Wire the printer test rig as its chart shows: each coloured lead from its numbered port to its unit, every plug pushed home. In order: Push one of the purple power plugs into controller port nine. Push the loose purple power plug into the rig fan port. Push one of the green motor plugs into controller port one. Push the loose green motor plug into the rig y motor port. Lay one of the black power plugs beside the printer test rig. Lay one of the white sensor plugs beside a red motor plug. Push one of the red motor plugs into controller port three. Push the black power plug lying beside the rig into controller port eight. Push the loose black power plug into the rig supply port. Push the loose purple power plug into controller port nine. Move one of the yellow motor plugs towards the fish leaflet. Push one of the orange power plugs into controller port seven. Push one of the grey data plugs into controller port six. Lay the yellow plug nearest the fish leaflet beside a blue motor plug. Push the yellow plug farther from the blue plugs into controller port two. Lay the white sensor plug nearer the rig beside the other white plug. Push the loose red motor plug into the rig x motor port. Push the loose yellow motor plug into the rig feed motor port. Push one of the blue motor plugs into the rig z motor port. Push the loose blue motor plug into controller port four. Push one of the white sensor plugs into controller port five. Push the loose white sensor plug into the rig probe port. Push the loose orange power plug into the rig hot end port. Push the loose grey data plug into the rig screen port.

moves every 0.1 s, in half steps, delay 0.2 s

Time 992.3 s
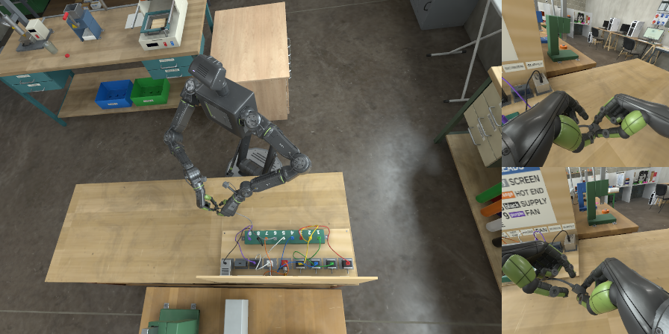C563 R396845362562575478463503407000t515536624i516557626m507545563r490543556l478542551e335815462 L404840360436572526532495595012t515473624i515434625m507457574r490460566l478461560e514785392

L488508508m499499501
L491504506500500500500
L495500505
hold
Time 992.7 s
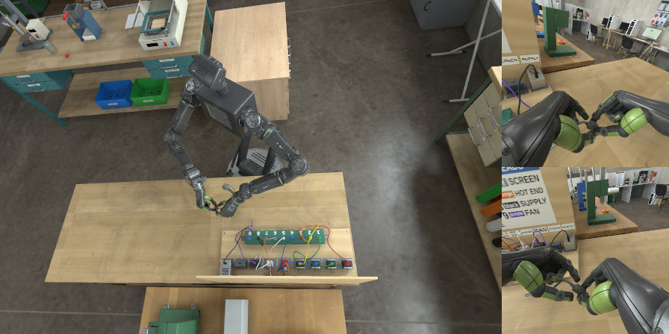C563 R396845362562576478463503407000t515536624i516557626m507545563r490543556l478542551e335815462 L402843361435570529533492594012t515473624i515434625m506457573r490460566l478461560e512787391

Lm500500502
Lt500495500i500505500m500500501
L495498505
L493498505i500505500
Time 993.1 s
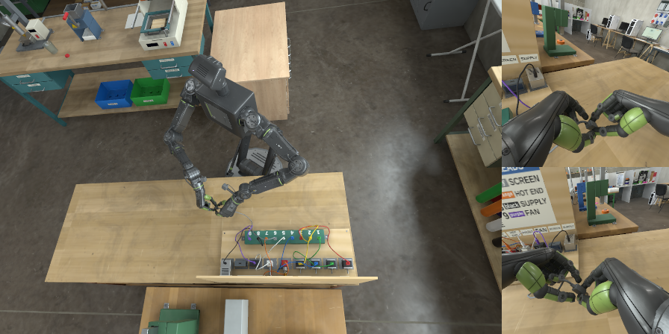C563 R396845362562575478463503407000t515536624i516557626m507545563r490543556l478542551e335815462 L402844361435570529533492594013t515473624i515434625m506456574r490460566l478461560e512787390

Lt500496500i501505500
Lt500496500i501505500
Lt500501500
Lt501495499i501506498r500500499
